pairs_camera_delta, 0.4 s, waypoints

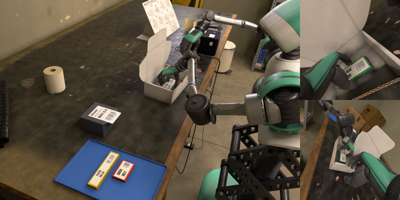R 221 -250 1387, -14 85 52, -74 26 -63, 33, tips 15 23 125, 21 71 125, 4 71 125, -13 72 121, -27 73 109. L 100 -84 1346, -5 81 59, 88 31 -35, 63, tips 15 -8 125, 24 -85 125, 6 -86 126, -10 -41 61, -22 -40 57. Base. Camera 748, 5 -81 -59

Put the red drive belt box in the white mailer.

R: position x=+0 y=+0 z=+0 grip=+1 thumb thumb_x=+0 thumb_y=+0 thumb_z=+0 middle middle_x=+0 middle_y=+1 middle_z=+0 little little_x=+0 little_y=-1 little_z=+0 | L: position x=+0 y=-49 z=-47 grip=+1 thumb thumb_x=+0 thumb_y=+0 thumb_z=+0 middle middle_x=+0 middle_y=+0 middle_z=+0 ring ring_x=+0 ring_y=+0 ring_z=+3 little little_x=+0 little_y=+1 little_z=+2 | base forward=+0 left=+0 turn_left=+0.0
